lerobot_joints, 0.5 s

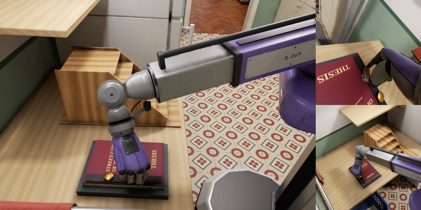R joints -39 79 175 36 -89 -106, 453 465 56, 0 0 -100, -78 62 0, 1, tips 15 31 122, 17 63 122, 7 32 76, -8 29 69, -16 30 60. Torso joints 699. Base. Camera 288 774 576, 29 -73 -62, -92 -40 4
{"j1.pos": -39.1, "j2.pos": 79.4, "j3.pos": 174.5, "j4.pos": 36.1, "j5.pos": -88.9, "j6.pos": -106.4, "grip.pos": 1, "thumb_x.pos": 15.4, "thumb_y.pos": 31.4, "thumb_z.pos": 121.6, "index_x.pos": 16.5, "index_y.pos": 62.6, "index_z.pos": 122.4, "middle_x.pos": 6.8, "middle_y.pos": 32.0, "middle_z.pos": 75.9, "ring_x.pos": -8.0, "ring_y.pos": 28.8, "ring_z.pos": 69.4, "little_x.pos": -15.9, "little_y.pos": 29.7, "little_z.pos": 59.6, "t1.pos": 698.7, "forward.pos": 0.0, "left.pos": 0.0, "turn_left.pos": 0.0}

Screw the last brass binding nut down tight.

{"j1.pos": -38.5, "j2.pos": 78.9, "j3.pos": 145.1, "j4.pos": 37.7, "j5.pos": -79.7, "j6.pos": -94.9, "grip.pos": 0, "thumb_x.pos": 20.2, "thumb_y.pos": 64.2, "thumb_z.pos": 104.6, "index_x.pos": 21.6, "index_y.pos": 29.1, "index_z.pos": 108.1, "middle_x.pos": 6.8, "middle_y.pos": 31.5, "middle_z.pos": 71.8, "ring_x.pos": -8.0, "ring_y.pos": 28.2, "ring_z.pos": 64.9, "little_x.pos": -16.3, "little_y.pos": 30.4, "little_z.pos": 58.4, "t1.pos": 698.8, "forward.pos": 0.1, "left.pos": 0.0, "turn_left.pos": 0.0}
